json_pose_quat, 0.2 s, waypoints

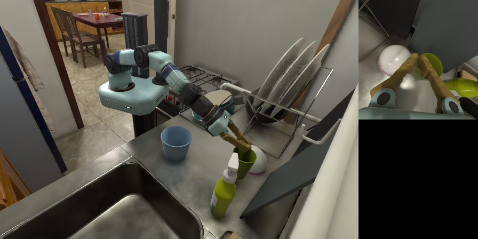R 247 553 113, 7 85 -53, 100 -3 9, 2. Camera 698 486 493, -77 -25 -59, -34 94 5
{"arm": {"position": [0.247, 0.553, 0.113], "rotation": [0.310, -0.613, -0.623, -0.376], "gripper": 0.002}}

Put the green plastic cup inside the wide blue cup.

{"arm": {"position": [0.245, 0.531, 0.139], "rotation": [0.313, -0.609, -0.626, -0.373], "gripper": 0.000}}
